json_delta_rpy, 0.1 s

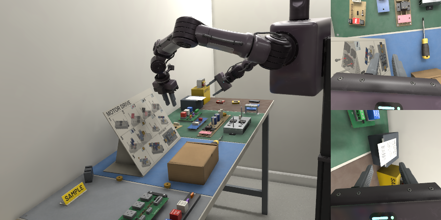R 695 -415 136, 81 11 -57, 57 7 82, 60. L 588 152 209, 0 -34 -94, -100 1 0, 28. Base. Camera -329 1337 616, 60 -75 -28, -79 -61 -8

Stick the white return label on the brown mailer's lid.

{"right": {"position": {"x": 4.0, "y": 1.1, "z": -2.7}, "rotation": {"roll": -0.1, "pitch": 0.0, "yaw": 0.2}}}
